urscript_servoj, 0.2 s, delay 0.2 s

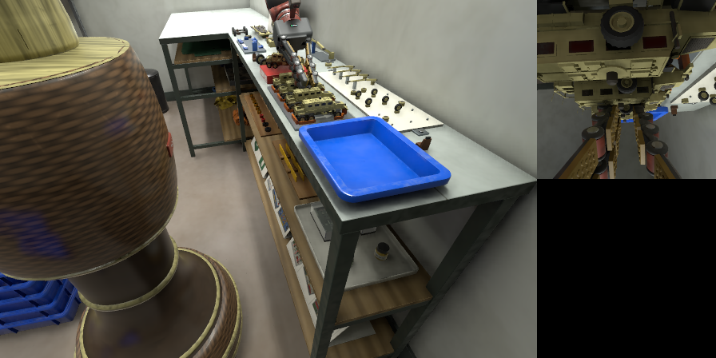R joints -34 43 32 79 -47 75 -22, 534 105 839, 0 -86 -52, 100 0 1, 15. Torso joints 223. Base. Camera 303 -500 1052, 16 77 -62, 97 -23 -4
servoj([-0.5959, 0.7505, 0.5502, 1.3729, -0.8233, 1.3171, -0.3764])
rq_move(227)
set_torso([0.223])
set_base([0.000, 0.000, 0.0000])

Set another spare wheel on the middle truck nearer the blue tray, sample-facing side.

servoj([-0.5955, 0.7582, 0.5527, 1.3679, -0.8266, 1.3096, -0.3712])
rq_move(240)
set_base([0.000, 0.000, -0.0001])
